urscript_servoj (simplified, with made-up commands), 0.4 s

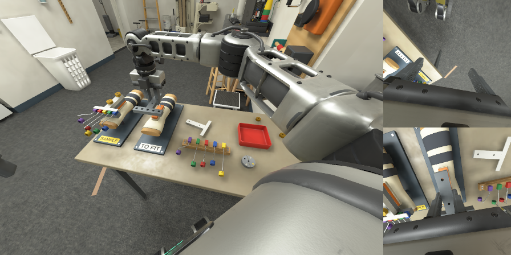R joints 93 20 -93 60 -87 89 83, 571 -132 971, 0 0 -100, -68 -73 0, 25. L joints -30 126 50 123 -57 84 -125, 334 227 1095, 0 0 -100, 0 100 0, 110. Torso joints 413. Base. Head -31 47. Camera 109 -40 1285, 58 -35 -73, -51 -86 0
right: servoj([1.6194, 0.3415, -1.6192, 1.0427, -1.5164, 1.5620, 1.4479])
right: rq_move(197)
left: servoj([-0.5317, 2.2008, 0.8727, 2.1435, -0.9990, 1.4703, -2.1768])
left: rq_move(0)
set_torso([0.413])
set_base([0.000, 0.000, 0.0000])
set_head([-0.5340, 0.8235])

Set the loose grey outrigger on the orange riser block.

right: servoj([1.5711, 0.3453, -1.6343, 1.0511, -1.5402, 1.5117, 1.4521])
right: rq_move(228)
set_base([0.000, 0.000, 0.0002])
